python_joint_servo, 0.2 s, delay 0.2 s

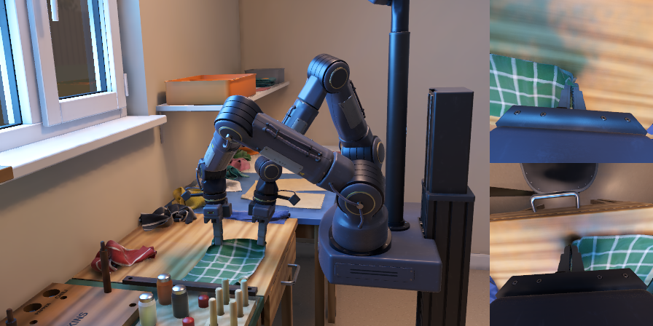R joints -71 57 -35 113 21 28 26, 346 49 802, 12 0 -99, 0 100 0, 3. L joints 2 55 28 94 -51 58 -123, 475 60 799, -4 0 -100, 4 -100 0, 4. Torso joints 466. Base. Camera 41 1355 1353, 25 -94 -23, -97 -25 -4
right.servo_j([-1.233, 0.992, -0.609, 1.972, 0.370, 0.488, 0.452])
right.gripper.move(0.003)
left.servo_j([0.026, 0.963, 0.491, 1.634, -0.897, 1.008, -2.141])
left.gripper.move(0.004)
torso.move(0.466)
base.move(0.000, 0.000, 0.000)

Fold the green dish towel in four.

right.servo_j([-1.285, 0.976, -0.647, 1.933, 0.347, 0.569, 0.489])
right.gripper.move(0.005)
left.servo_j([0.057, 0.917, 0.518, 1.637, -0.860, 1.033, -2.179])
left.gripper.move(0.000)
